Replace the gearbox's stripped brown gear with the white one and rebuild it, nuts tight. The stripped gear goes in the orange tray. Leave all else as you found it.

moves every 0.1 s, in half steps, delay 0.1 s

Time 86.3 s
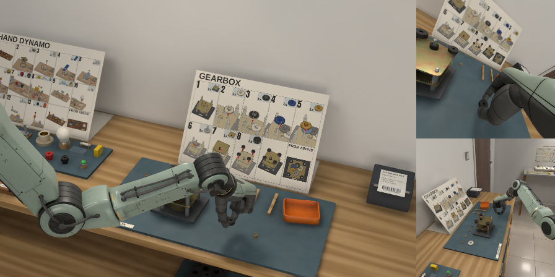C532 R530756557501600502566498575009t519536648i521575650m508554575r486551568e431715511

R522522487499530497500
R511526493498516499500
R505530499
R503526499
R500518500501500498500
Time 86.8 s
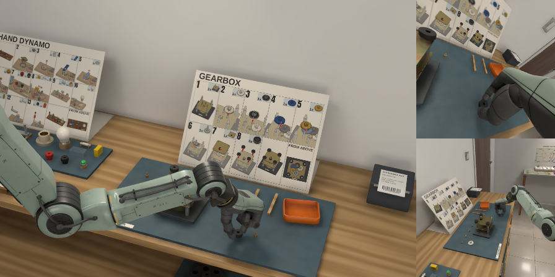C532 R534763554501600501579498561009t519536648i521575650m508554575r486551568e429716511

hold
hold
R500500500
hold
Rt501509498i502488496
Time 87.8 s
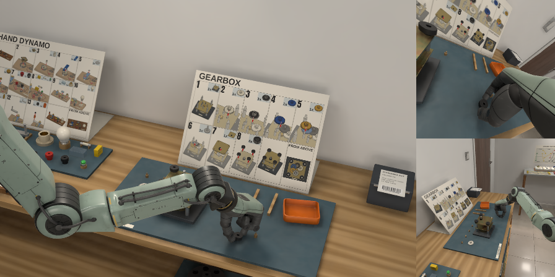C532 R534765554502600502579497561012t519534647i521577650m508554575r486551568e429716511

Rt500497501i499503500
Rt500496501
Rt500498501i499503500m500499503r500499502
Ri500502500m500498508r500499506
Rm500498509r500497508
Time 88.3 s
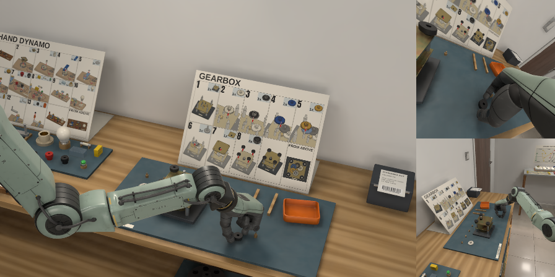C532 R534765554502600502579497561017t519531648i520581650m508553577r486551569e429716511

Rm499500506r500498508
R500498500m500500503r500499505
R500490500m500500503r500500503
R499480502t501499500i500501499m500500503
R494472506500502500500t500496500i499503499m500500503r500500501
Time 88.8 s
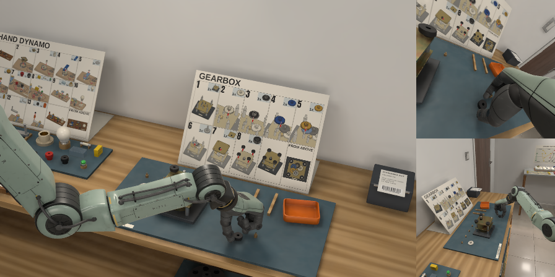C532 R534764554502600502579497561016t519531648i520582650m508552586r486548579e429716511

R486464512500504500500t500496500i499503500m500501503
R469460528500506500500
R453456544499510502500
R440450558499514502500
R433446565499516502500
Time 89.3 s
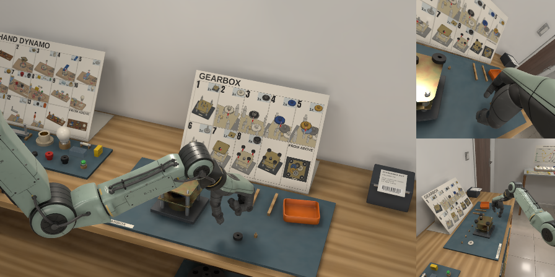C532 R528754561502600502582497557023t519527649i520585650m508553589r486548579e425718513

R432444567500516500500
R431448566500516500500
R431460566499514502500
R432474567499514502500
R431484569499514502500
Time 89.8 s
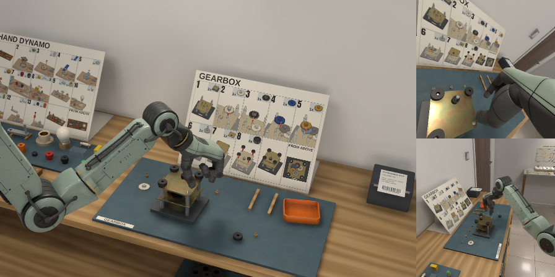C532 R507739581503600501590497542023t519527649i520585650m508553590r486548579e416720520

R429490569501514503500
R436494560501512503500
R451496548500510500500
R469496533500506500500
R482498519
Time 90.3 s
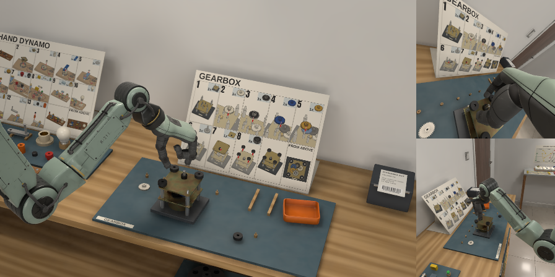C532 R491737597502600501595498531023t519527649i520585650m508553590r486548579e410720527

R491500507499502502500
R497500501
hold
hold
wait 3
R499506502t500504500i500496500
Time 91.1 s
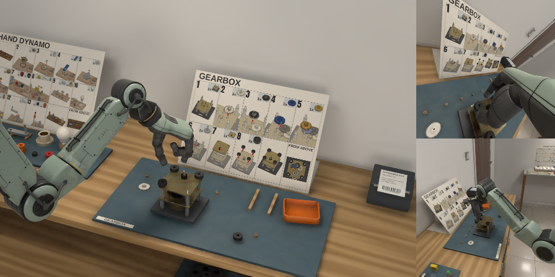C532 R489737598502600500595498530023t519527649i520585650m508553590r486548579e409720529

R499512502t501505499i501495499m500500499
R499520502t500501500i500498500m499500500
R497524501t500502500i500498500
R498520499t501507499i501493499m500500498r500500498
R500514500t500501500i500498500m500500501r500500501
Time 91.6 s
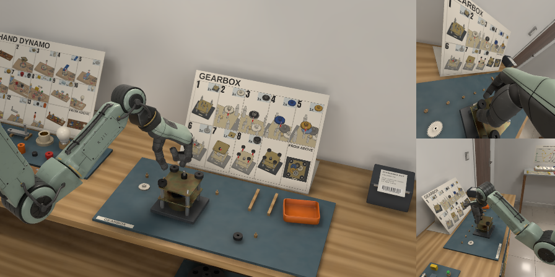C532 R489742599501600500595499530017t519531648i520581650m508552589r486548579e408720528

Rt500502500m500500501r500500501
Rt499501501i499502500
R500500500i500501500
Rt500503500
Ri501495499m500500499r500500499
Rt500501500i500499500m500500501r501500500
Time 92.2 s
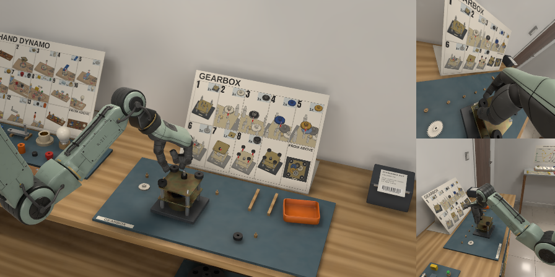C532 R489743599502600500595499530011t519536649i521580650m508552589r486548580e407721527

Rt500501500m500500501
Rt500505499i500496499m500500499r500500499
Rt501510497i501490497m500499496r499500497
R500500500502494501500t501514496i502486496r499500496
R500500500502470501500m500500496r500500496
R500498500501446498500m500500496r500500497
R501498498501434498500t501511497i502490498m500500496r500500497
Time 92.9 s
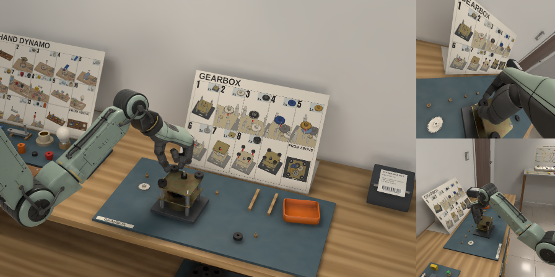C532 R489743599501600501589499545008t520538648i521578649m508552585r486548575e408721526

R501498498500432500500t501512496i501489497m500500496r500501497
R502500501500432500500t501513496i501488497m500500496r500501497
R502500501502432501500i502487496m500500496r500501497
R502498501502432501500i502487497m500500497r500501497
R502500501500432500500
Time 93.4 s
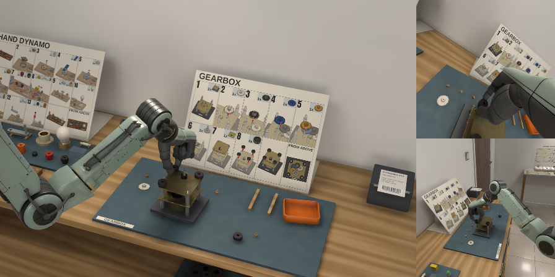C532 R489743599501600502543498590008t520538648i521577649m508552578r486550570e414720523

R502500501499432502500t501514496i502488497m500501498r500501498
R502500501499434502500
R502500501499434502500
R502500501499432502500t500511497i501491497m500501500r500501500
R501500503499432502500t500504499i500497499m500500501r500501500
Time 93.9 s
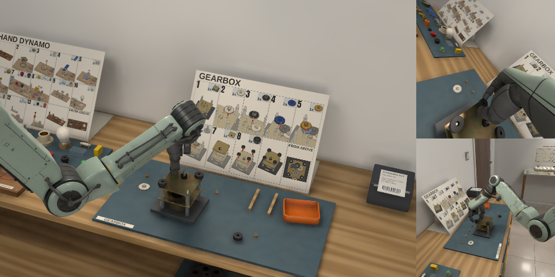C532 R489743599500600502480498598008t520538648i521577650m508553576r486551568e428713527

R499498502499442502500t500499500i500501500r500499500
R499496502499492502500m500499500r500499500
R500496500500546500500t499500500i500501500
R497498498500568500500t499500500
R495500497500572500500t500499500i500502500
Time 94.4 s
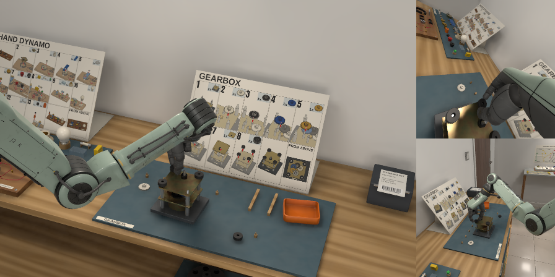C532 R490742599500600502473498596011t520535648i521579649m508552576r486551568e433709529

R497504501500574500500i500501500
R499504502500574500500
R500502500498572499500t500498500m500500505r500499505
R498500499498572499500
R498500499500572500500m500500506r500499505
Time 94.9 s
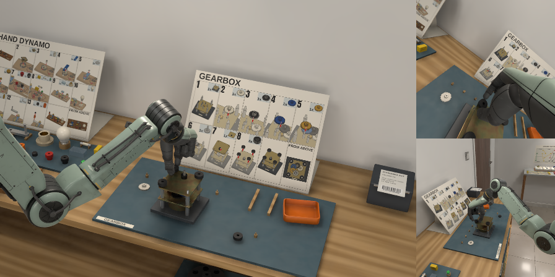C532 R489743599500600502541498591014t519533648i521580649m508552579r486550571e417719523

R497500501501570498500t500499500m500500503r500499505
R497502501498570499500t500499500i499501500m500500503r500499505
R499502502498568499500m500500503r500499504
R499500502498570499500r500500503
R499500502498572499500m500500503
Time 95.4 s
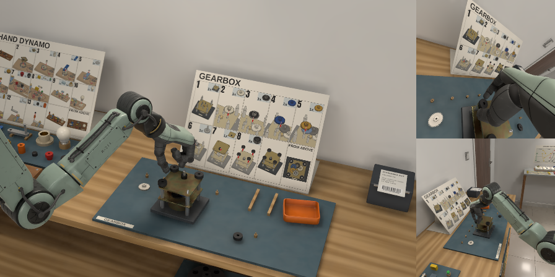C532 R489743599501600502589498546015t519532648i520581650m508552585r486548578e408721524

R499500502498572499500m500500503
R500500500497572501500i500501500m500501504r500500501
R500498500497574501500t500504500i500497500
R501500503497574501500
R501502503497572501500t500504500
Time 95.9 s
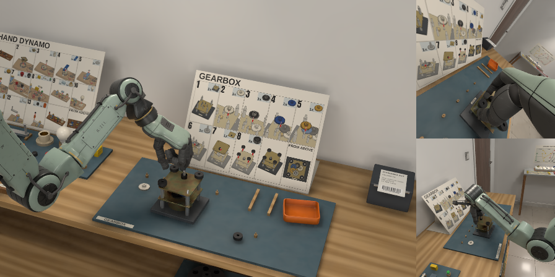C532 R489743599502600501597499477013t519534648i520580650m508553589r486548580e409718535

R499500502497568501500t500503500i500497500
R500498500497522501500t500499500i500497500
R500498500498464499500t501500500i500499500
R498500496500434500500t501506498i501495498m500500498r500500498
R498500496500426500500t501513497i502489497m500499496r500500496
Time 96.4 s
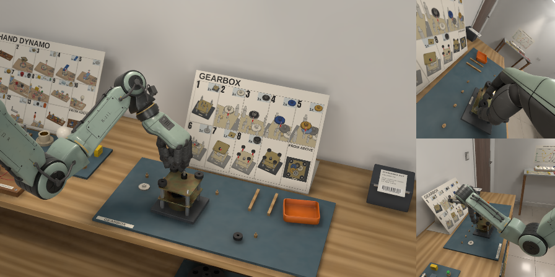C532 R489743599502600500593498463011t520535649i520578650m508553590r486548580e412714542

R499500497500426500500t501514496i502486496
R500500500500428500500m500500496r500500496
R500498500500428500500m500500496r500500497
R501498498503426499500m500500496r500500497
R501500498503428499500m500500496r500501497
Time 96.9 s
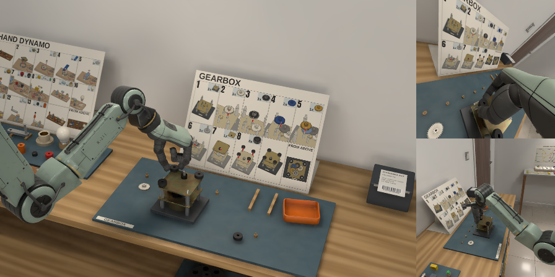C532 R489743599501600500595499532008t521538648i521577649m508552583r486548574e408720528

R500500500500432500500
R500500500500432500500t499513496m500500496r500501497
R502498501502430501500
R503498499502430501500t500513497m500501497r500501497
R503500499502430501500
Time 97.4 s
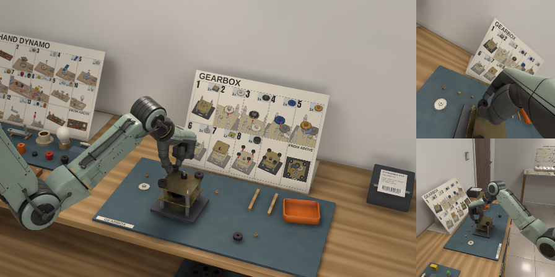C532 R489743599501600501554498584008t520537648i521577649m509552578r486550570e412721523

R502500501500428500500
R502500501499428502500m500501499r500501499
R502500501499428502500
R502500501499428502500i502488497
R502500501499428502500t500506499i501494499
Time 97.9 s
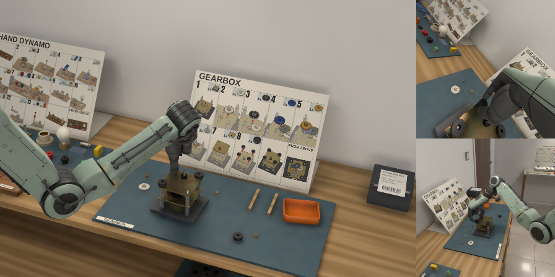C532 R489743599501600502488498599009t520537648i521577649m509554576r486551567e426714526

R502500501499428502500t499500500i500500499r500499500
R500500500499446502500t500499500i500501500
R499500502499476502500
Rt500499500
Rt500499500i500501500
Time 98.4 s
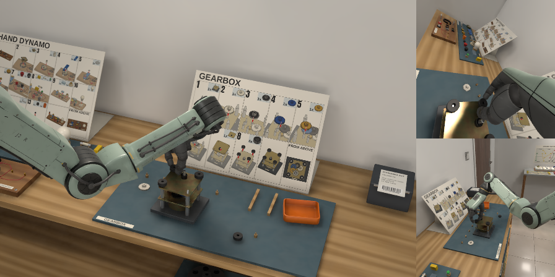C532 R490743599499600502445498584012t520535649i521579650m509554576r486551567e439705533

Rt500498500
R500500500500520500500
R498498499498550499500m500499502r500500502
R495498497498568499500t500498500m500499506r500499506
R495498497500572500500m500500507r500498507
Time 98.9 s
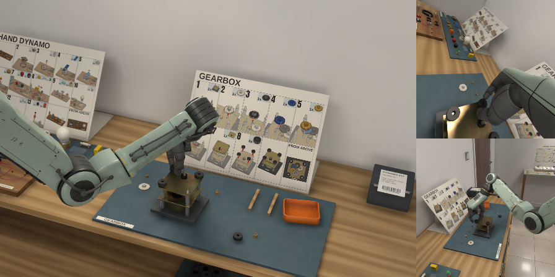C532 R490742599500600501468499595014t520533649i521580650m509554577r486550569e435708530

R498502499500572500500t499498500i499501500m499500507r500498507
R500504500501572498500m499501505r500499506
R500504500501572498500i500501500m500500503
R497502501500572500500m500500503
R497500501500570500500r500500501
